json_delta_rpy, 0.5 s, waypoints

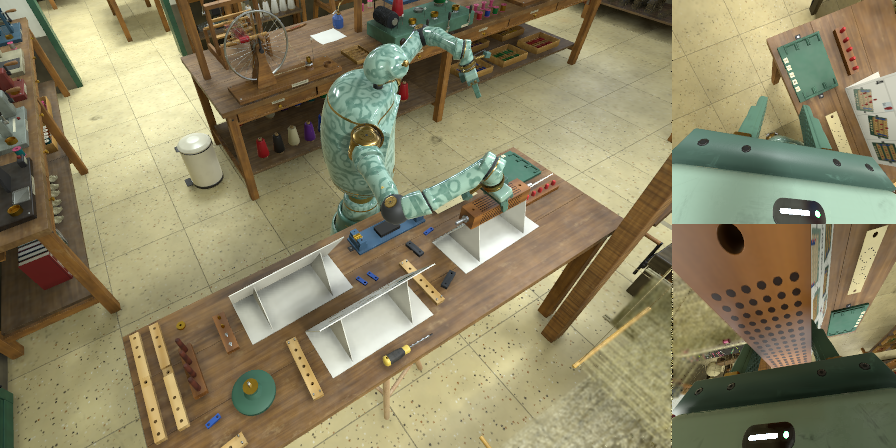R 532 -356 350, 31 31 -90, -70 72 1, 58. L 458 316 358, 46 6 -89, 16 -99 2, 46. Base. Camera 302 -1347 1279, -21 64 -74, 97 25 -6

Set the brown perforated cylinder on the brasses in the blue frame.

{"right": {"position": {"x": -1.5, "y": -0.5, "z": 2.2}, "rotation": {"roll": 0.1, "pitch": -0.1, "yaw": 0.0}, "grip": 0.43}, "left": {"position": {"x": -0.9, "y": -0.6, "z": 0.5}, "rotation": {"roll": 0.0, "pitch": -0.1, "yaw": 0.0}}, "base": {"forward": -9.1, "left": -4.9, "turn_left": -8.1}}
